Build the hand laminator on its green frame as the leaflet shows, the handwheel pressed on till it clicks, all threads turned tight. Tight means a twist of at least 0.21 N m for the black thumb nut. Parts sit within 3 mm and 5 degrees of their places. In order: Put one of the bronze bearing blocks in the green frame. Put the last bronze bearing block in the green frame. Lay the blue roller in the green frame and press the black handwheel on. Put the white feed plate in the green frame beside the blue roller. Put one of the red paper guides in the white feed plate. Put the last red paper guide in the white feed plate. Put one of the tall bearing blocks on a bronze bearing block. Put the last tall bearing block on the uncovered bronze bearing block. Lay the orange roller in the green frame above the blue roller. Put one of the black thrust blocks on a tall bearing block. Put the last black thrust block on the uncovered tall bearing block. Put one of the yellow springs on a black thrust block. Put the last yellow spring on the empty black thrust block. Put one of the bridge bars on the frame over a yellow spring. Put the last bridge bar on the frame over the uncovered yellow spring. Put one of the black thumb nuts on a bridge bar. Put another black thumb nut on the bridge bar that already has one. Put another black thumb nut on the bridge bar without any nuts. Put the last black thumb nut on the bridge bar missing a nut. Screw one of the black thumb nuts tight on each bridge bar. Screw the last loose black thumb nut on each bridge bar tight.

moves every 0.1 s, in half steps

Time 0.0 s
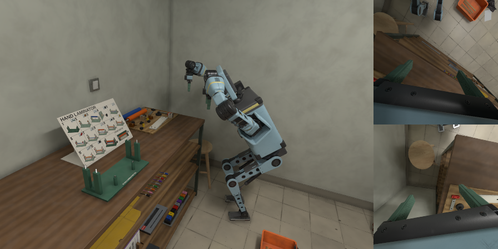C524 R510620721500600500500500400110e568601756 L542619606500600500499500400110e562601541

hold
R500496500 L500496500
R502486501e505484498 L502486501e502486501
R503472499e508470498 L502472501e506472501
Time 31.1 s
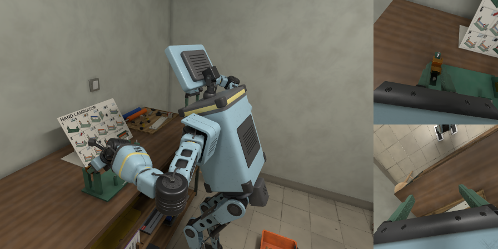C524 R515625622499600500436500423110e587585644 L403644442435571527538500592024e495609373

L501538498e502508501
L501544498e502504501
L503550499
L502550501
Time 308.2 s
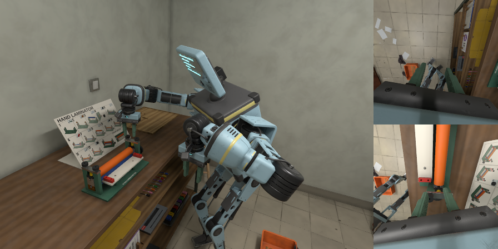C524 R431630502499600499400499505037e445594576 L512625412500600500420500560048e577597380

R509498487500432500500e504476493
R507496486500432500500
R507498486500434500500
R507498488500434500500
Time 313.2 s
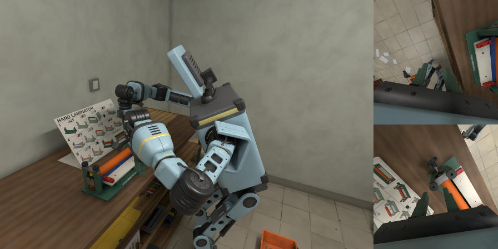C524 R424628513500600500569500428037e460591579 L462625418500600500448500585040e509597363

R513518500 L468504513500440500500
R501526503 L459504514500422500500
R488522505 L452504518500412500500e463490519
R481512506 L449504519500408500500e462486521
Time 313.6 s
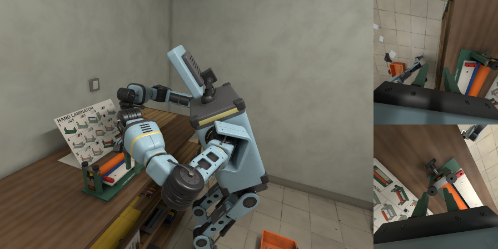C524 R426632513500600500569500428037e460593580 L453626422500600500410500544036e502596366

R486506504 L452502518500408500500
L452502518500406500500
L452504518499406502500
L452506518499408502500e467490523
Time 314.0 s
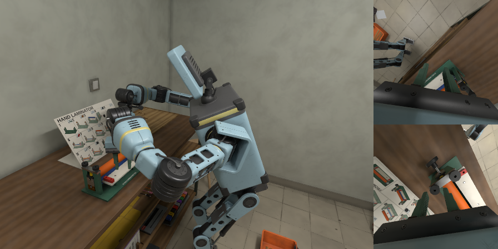C524 R424633514500600500569500428037e460594580 L443626426500600500403500476036e494594372

L451504519500408500500e469488524
L449502519500406500500e468488526
L450506517500406500500
L452506518499408502500
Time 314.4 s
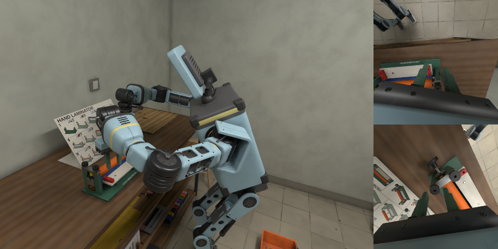C524 R424633514500600500569500428037e460594580 L433627429500600500434500425036e487592378

L452506518499408502500
L451506519500406500500e470492532
L451508519500406500500e471490534
L452508518499408502500e470490536
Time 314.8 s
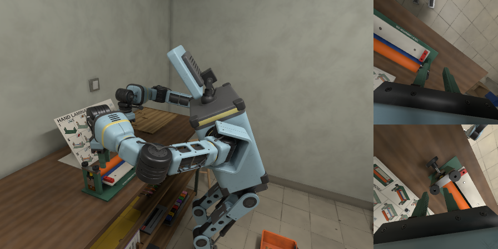C524 R424633514500600500569500428037e460594580 L422629434501600500506500400036e480590385

L452506518499408502500
L452506518502406501500
L449508519502406501500
L449508519499408502500
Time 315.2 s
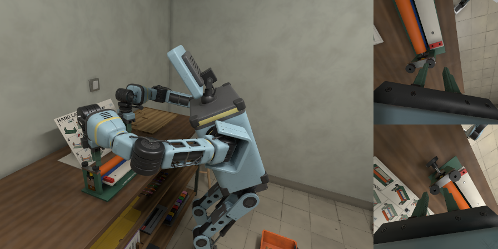C524 R424633514500600500569500428037e460594580 L411630438501600500569500428036e473590394

L452508518499408502500e475490543
L452508518500408500500
L452506518500410500500
L458508516499416502500
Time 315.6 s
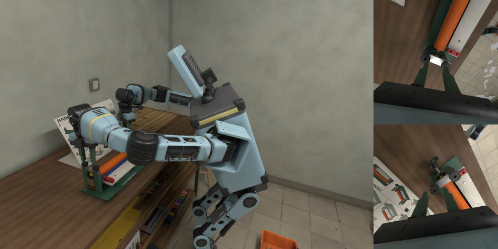C524 R424633514500600500569500428037e460594580 L401632442501600500599499487036e467589405

L467506512499434502500
L477504508500456500500
L488502505500478500500
L495500502499492502500
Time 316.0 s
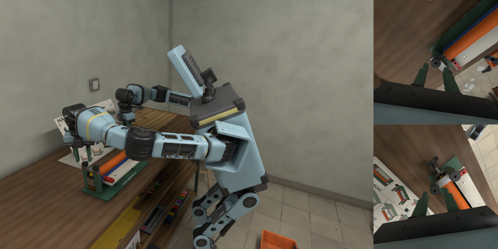C524 R424633514500600500569500428037e460594580 L395633445501600500597499523036e465590411

hold
hold
R500500500500512500500 L500514504500498500500
R500502500500524500500 L500528509502496501500
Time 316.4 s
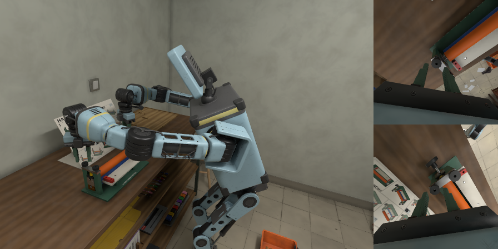C524 R424633514500600500567500425037e460594580 L395634445500600500597500525036e464590411

R497504501500532500500 L498534508
R497504501500534500500 L499526502499498502500
R500504500500534500500 L500516500
R502504501500534500500 L500506500500500500500
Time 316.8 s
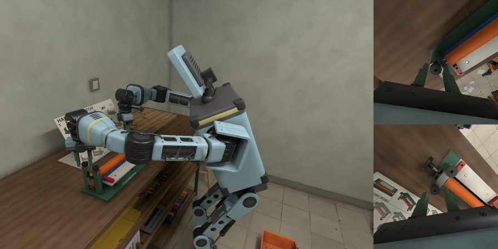C524 R424634514500600500547500412037e460594580 L395640446499600500597501526036e464593410

R499504502500534500500
R499506502500534500500
R500510500499530502500
R500516500499524502500
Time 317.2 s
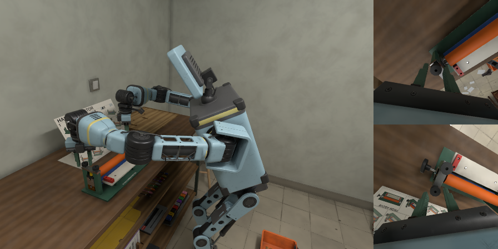C524 R424635514499600500523500403037e460594581 L395640446499600500597501526036e464593411

R500520500500514500500
R500520500
R500512500
R500504500500500500500
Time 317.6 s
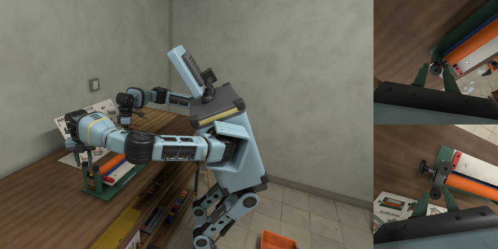C524 R424639514499600500517501401037e460596581 L395640446499600500597501526036e464593411

hold
hold
R500500500500524500463 L500500500500524500464e500496500
R500500500500554500500 L500500500500552500500
R500500500500584500500 L500500500500580500500
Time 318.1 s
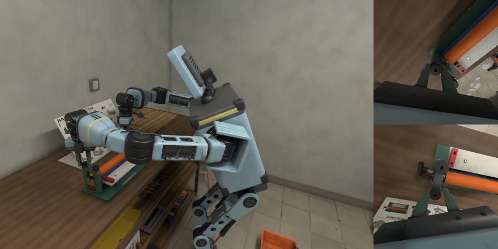C524 R424639514499600501498500400037e460596581 L395640446499600500600501508027e464593411

R500500500500606500500e502490501 L500500500500602500500e500498500
R500500500498616499500 L500500500498614499500
R500498500497620501500 L501500498497616501500
R499500497499620502500 L502500501500616500500
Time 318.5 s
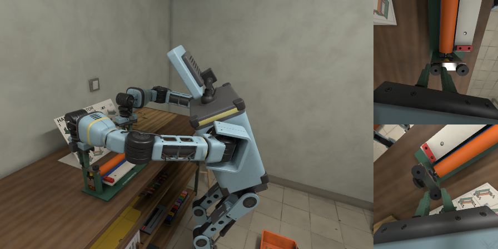C524 R424639514500600501425500434027e460595581 L395640446499600500575501434027e464593410

R499498497500620500500 L503500499500616500500e498500499
R499498497497620501500 L503500499498616499500
R499500497497620501500 L503500499498616499500
R499500497499618502500 L503500499498616499500e500502500
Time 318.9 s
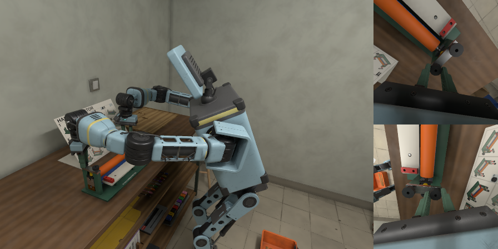C524 R424639515500600501401500517027e460594581 L395640446499600500499500400027e464594410

R499500497499618502500e502488501 L503500499498614499500
R499500497499620502500 L504500497498614499500
R497500496499620502500 L502500496497616501500
R497500496499620502500 L502500496497616501500e501498498
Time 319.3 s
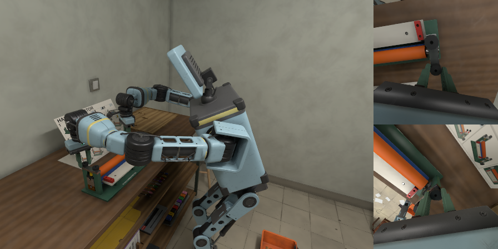C524 R424639514500600501451499587027e460592581 L395640446499600501424500435027e464595411

R496498498499620502500 L502500496497616501500
R498500499499620502500 L502500496497616501500
R498500499499620502500 L502500496497616501500
R498500499499620502500e503484499 L500500496497616501500e500498500
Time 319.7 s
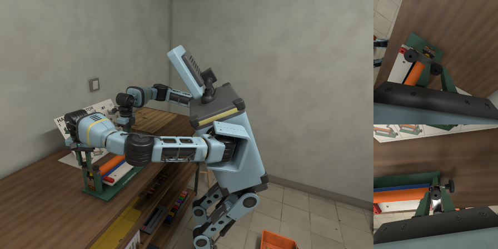C524 R424639514500600500536500593027e461591581 L395640446500600501401500516027e464595411

R498500499499620502500 L500500496497616501500
R498500499499620502500 L500500496499614502500
R498498499500616500500 L500500496499614502500e503498495
R498498499500596500500 L500500496499616502500
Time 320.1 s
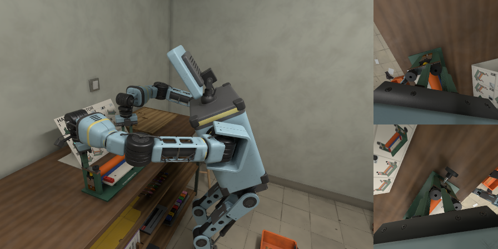C524 R424639514500600500595500531027e461588581 L395640446500600500447500585027e464595411

R498498499499570502500 L499500497499612502500
R498498499499538502500 L499500497499592502500
L499500497499566502500
L499500497499536502500
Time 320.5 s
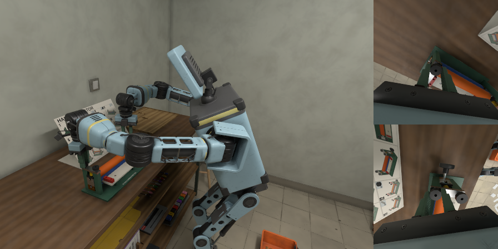C524 R424639514500600500600500499027e461587581 L395640446500600500513500599027e464596411

hold
hold
R498498499500476500510 L499500497500476500510e500494500
R498498499500450500507 L499500497500450500507
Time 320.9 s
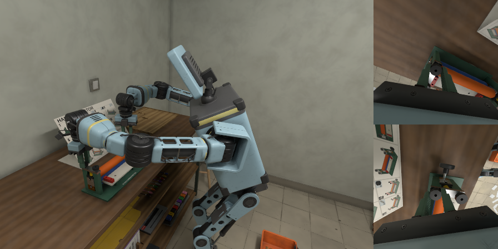C524 R424639514500600500600500505032e461588581 L395640446500600500512500599031e464595411

R500500500499420502500 L500498500500420500500
R500502500501400503500 L499500502500400500500e502496501
R500502500502390501500 L499500502500390500500
R501500498500388500500 L500500500499388502500
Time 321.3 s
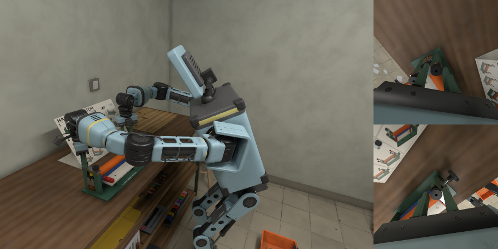C524 R424639514499600500574500568034e461589581 L395640446500600500446500584034e464595411

R500502500500386500500 L500502500500388500500e500498500
R500500500502386501500 L500500500502386501500
R500500500502388501500 L500498500502386501500
R500500500500388500500 L500500500500388500500e499498502
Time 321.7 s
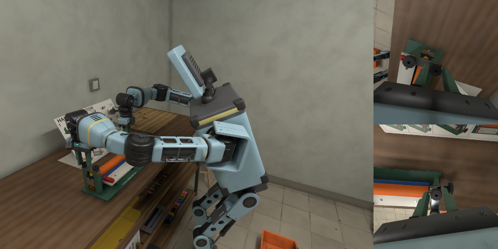C524 R424639514499600501499499600034e460592581 L395640446499600500401499516034e464595410

R500500500500388500500e501500503 L500500500500388500500
R500500500500388500500 L499500502500388500500
R500498500500386500500 L500498500502386501500
R500502500502386501500 L502502501503386499500e501498498
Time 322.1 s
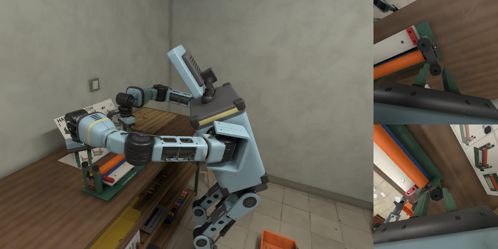C524 R424639514500600500425500566034e460593581 L395640446499600500422499437034e464595411

R500500500502388501500 L501500498501388498500
R500500500500388500500 L500500500500388500500
R500500500500388500500 L500500500500388500500e503494499
R500500500500388500500 L500500500502388501500
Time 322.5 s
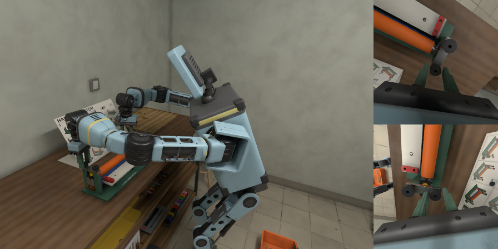C524 R424639514499600500401499489034e460594581 L395640446500600500494500400034e464594411

R500500500500388500500 L500498500502388501500
R500500500500386500500 L500502500500386500500
R500500500502386501500 L500500500500386500500e499496502
R500500500502388501500 L500500500502388501500
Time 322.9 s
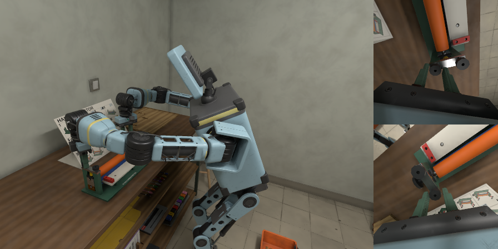C524 R424639514499600500442500418034e460596581 L395640446499600500571500429034e464593411

R500500500500388500500 L500498500502388501500
R500500500500392500500 L500500500500390500500e498498504
R500500500502410501500 L500500500500410500500
R500500500502438501466 L500500500502440501466
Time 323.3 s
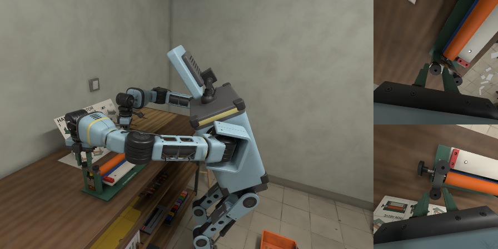C524 R423639514499600500515500401034e460597581 L395640446499600499600501498034e464593411

R500500500500488500500 L500500500502488501500
R501500498498536499500 L500500500500536500500e499496502
R501500498498576499500 L500502500498576499500
R501500498498602499500 L500502500498602499500
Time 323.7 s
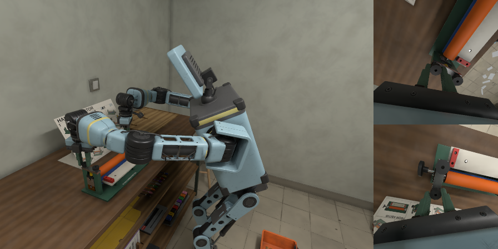C524 R423639514499600501497501400026e460596581 L395640446499600500598501480026e464593410

R501500498498612499500e500492500 L502502501500612500500
R501500498498614499500 L502502501500612500500e498500499
R502500496497612501500 L503502499498612499500
R500500496497612501500 L503502499498614499500
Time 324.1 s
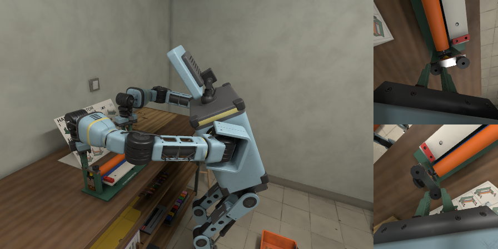C524 R424639515499600501424500435026e460595581 L395640446499600500551501414026e464594410

R500500496497614501500 L503502499498614499500e500500500
R500500496497614501500 L503502499498614499500
R500500496497612501500 L503502499498612499500
R498500495497612501500 L504502497498612499500
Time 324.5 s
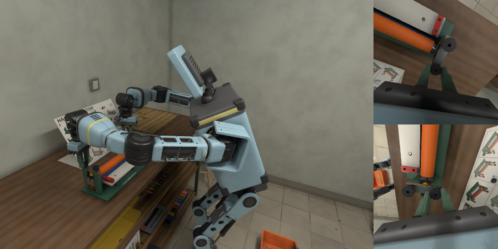C524 R424639515500600501401500514026e460594581 L395640446499600501470500405026e464594410

R498500495497614501500 L504502497498612499500e496498503
R497500496499614502500 L502502496496614498500
R497500496499614502500e502488501 L502502496496614500500
R497500496499614502500 L502502496497612501500
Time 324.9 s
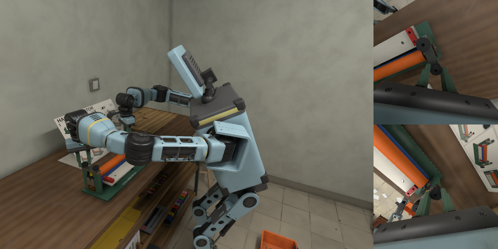C524 R424639515501600501444500583026e460593581 L395640446499600501409500459026e464595411

R497500496499614502500 L502500496497612501500
R496500498499612502500 L502500496497612501500e502498496
R496500498499612502500 L500500496497612501500
R496500498501614503500 L500500496497612501500
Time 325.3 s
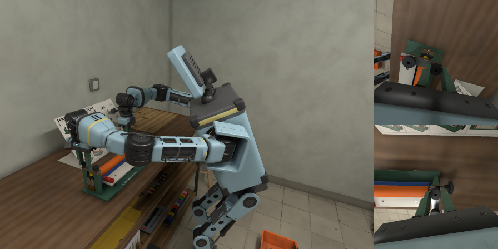C524 R424639514500600500524500597026e460591581 L395640446500600501408499540026e464595411

R496500498501614503500e503484499 L500500496497612501500e501498498
R496500498499614502500 L500500496497614501500
R496500498500614500500 L500500496500614500500
R497500501500610500500 L499500497500608500500e501498498
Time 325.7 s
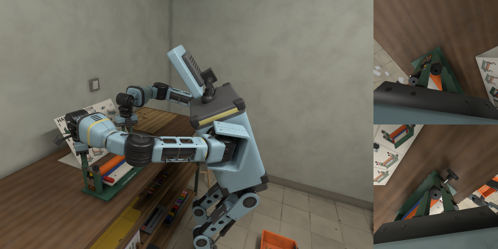C524 R424639514500600500589500546026e461589581 L395640446499600500468500595026e464596410

R497500501499590502500 L499500497498588499500
R497500501500564500500 L499500497499566502500
R498500499500534500500 L499500497499536502500
R498500499499512502500
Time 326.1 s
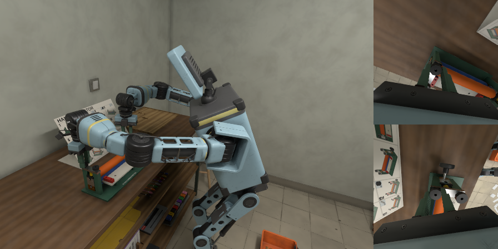C524 R424639514500600500600500498026e461588581 L395640446499600500518500598026e464595410

hold
R497500501500500500500
hold
hold
R498500499500478500510 L499500497498476499510
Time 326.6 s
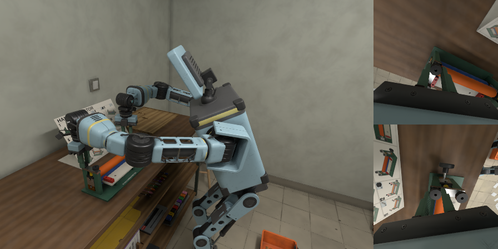C524 R424639514500600500600500499026e461588581 L395640446499600500516500599026e464595410

R498500499500450500507 L499500497498450499508
R500500500500420500500 L500500500500420500500
R500502500501398503500e501504503 L499502502502400501500e500494500
R500500500499390502500 L500500500502390501500
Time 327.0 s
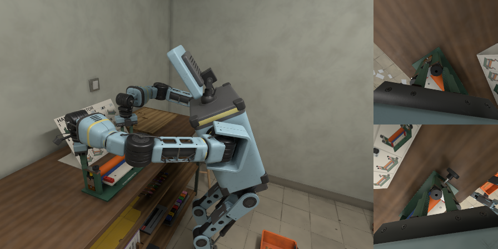C524 R424639514499600500581501558033e461589581 L395640446499600500455499589034e464595410

R500500500500388500500 L500498500500388500500
R499502502502388501500 L502502501501388498500
R500500500502388501500 L499500502500388500500e502494501
R502500501500388500500 L500500500500386500500
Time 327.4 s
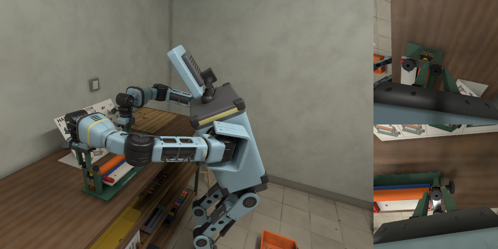C524 R424640514499600500512500599033e461591581 L395640446499600500404499527034e464595410

R502500501500386500500 L500500500500386500500
R500498500500386500500 L500500500502388501500
R498500499502388501500 L500500500502388501500e502498496
R500500500502388501500 L501500498500388500500
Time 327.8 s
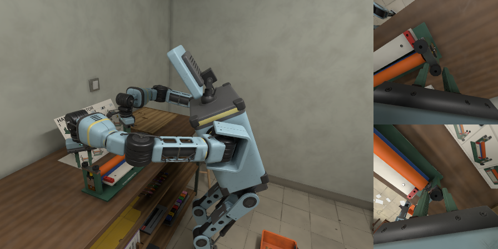C524 R424639514499600501434499575033e460593581 L395640446499600500416499446034e464595410

R500500500500388500500 L500500500500388500500
R500500500500388500500e500500500 L499500502502386501500e500494500
R500502500500388500500 L500500500503386499500
R500500500500386500500 L501498498503388499500
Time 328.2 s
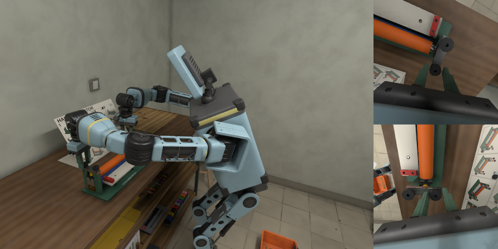C524 R424639514500600500400500501033e460594581 L395640446499600500484500401034e464594410

R500500500500386500500 L500500500500388500500
R500500500502388501500 L500500500500388500500e499494502
R500500500502388501500 L500500500500388500500
R500500500500388500500 L500498500502386501500
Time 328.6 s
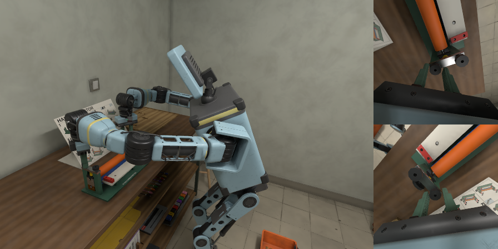C524 R424639514499600500432500426033e460595581 L395640446499600500562500422034e464593411

R500502500500388500500 L500502500502388501500e501496498
R500500500500386500500 L500500500500388500500
R500498500502390501500 L500500500500392500500
R500500500502410501500 L500502500500410500500
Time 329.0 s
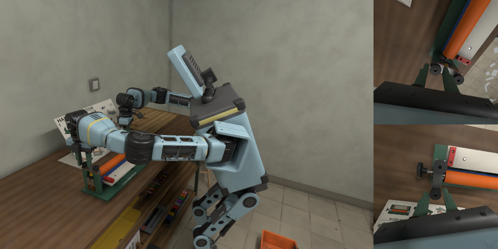C524 R424639514499600501507501400033e460596581 L395640446499600500600501491034e464593411

R500500500500440500467 L500500500502438501466
R500500500500488500500 L500500500502488501500e502494496
R501500498500536500500 L500500500500536500500
R501500498498576499500 L500500500498576499500
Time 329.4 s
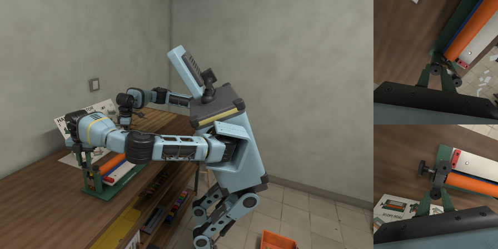C524 R424639514499600501504501400026e460597581 L395640446499600500599501489026e464593410

R501500498498602499500e503490504 L500500500498602499500
R501500498498612499500 L500500500498612499500
R501500498498612499500 L503500499500612500500
R499500497498612499500 L503500499498612499500e500498500
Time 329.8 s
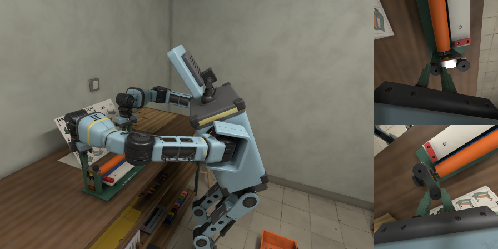C524 R424639515500600501430500429026e460595581 L395640446499600500560501420026e464594410

R499500497497612501500 L503500499498612499500
R499500497497614501500 L503500499498612499500
R499500497497614501500 L503500499498614499500
R499500497497612501500 L503500499498614499500e499500502
